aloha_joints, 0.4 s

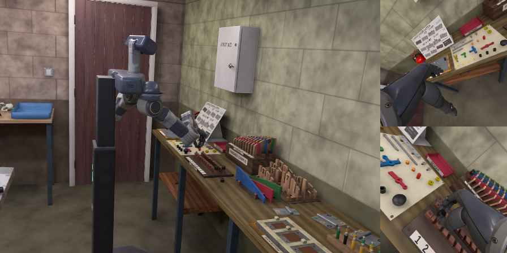R joints -19 57 -61 62 17 -72 55, 513 198 94, 2 2 -100, 95 32 2, 13, tips 15 32 124, 24 60 125, 6 60 125, -10 43 56, -22 42 51. L joints 107 59 -29 91 66 -109 -28, 221 611 288, -1 0 -100, -97 -26 1, 96, tips 15 12 123, 21 -106 124, 4 -106 125, -13 -107 122, -28 -104 102. Torso joints 671. Base. Camera -298 -1874 710, 33 92 -22, 94 -32 7
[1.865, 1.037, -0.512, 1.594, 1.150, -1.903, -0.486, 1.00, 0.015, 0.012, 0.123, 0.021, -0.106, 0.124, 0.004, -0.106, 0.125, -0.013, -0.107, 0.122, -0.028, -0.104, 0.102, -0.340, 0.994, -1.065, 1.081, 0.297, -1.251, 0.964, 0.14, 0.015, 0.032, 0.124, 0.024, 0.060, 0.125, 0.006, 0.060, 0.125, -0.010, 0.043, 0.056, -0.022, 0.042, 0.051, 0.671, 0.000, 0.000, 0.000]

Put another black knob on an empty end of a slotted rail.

[1.865, 1.037, -0.512, 1.596, 1.151, -1.904, -0.485, 1.00, 0.015, 0.012, 0.123, 0.021, -0.106, 0.124, 0.004, -0.106, 0.125, -0.013, -0.107, 0.122, -0.028, -0.104, 0.102, -0.405, 1.005, -1.089, 0.962, 0.299, -1.159, 0.990, 0.00, 0.016, 0.049, 0.118, 0.022, 0.052, 0.122, 0.006, 0.052, 0.122, -0.010, 0.044, 0.055, -0.021, 0.041, 0.051, 0.671, 0.000, 0.000, 0.000]
